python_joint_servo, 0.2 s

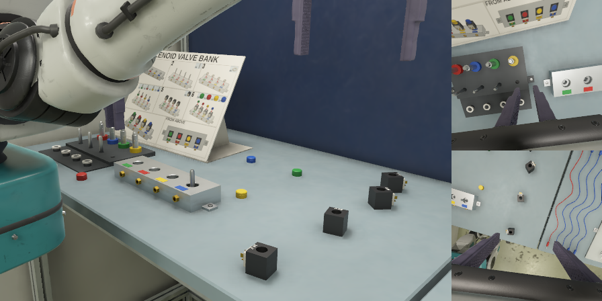R joints 163 63 -132 92 -61 115 -156, 360 -419 309, 0 0 -100, 0 -100 0, 128. L joints 120 39 -122 93 113 -78 36, 495 229 95, 0 0 -100, -15 -99 0, 31. Torso joints 357. Base. Camera -188 -635 339, 77 58 -28, 60 -80 1
right.servo_j([2.840, 1.104, -2.299, 1.602, -1.057, 2.009, -2.726])
right.gripper.move(0.128)
left.servo_j([2.097, 0.687, -2.123, 1.617, 1.972, -1.367, 0.624])
left.gripper.move(0.031)
torso.move(0.357)
base.move(0.000, 0.000, 0.000)

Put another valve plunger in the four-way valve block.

right.servo_j([2.840, 1.103, -2.299, 1.601, -1.057, 2.010, -2.727])
left.servo_j([2.100, 0.765, -2.158, 1.563, 1.951, -1.387, 0.499])
